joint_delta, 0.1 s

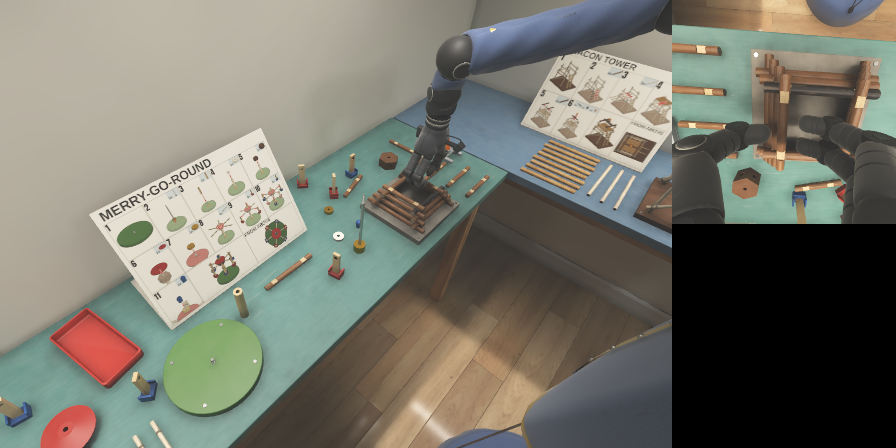R joints 108 19 -113 97 -71 15 51, 781 -12 87, 0 0 -100, -44 90 0, 31, tips 0 -28 159, 15 26 160, -15 26 160. Torso joints 568. Base. Camera 81 534 783, 64 -25 -72, -35 -94 1

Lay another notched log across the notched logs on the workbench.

R491498497494504493497488t500507500i500495500m500495500 B500500500
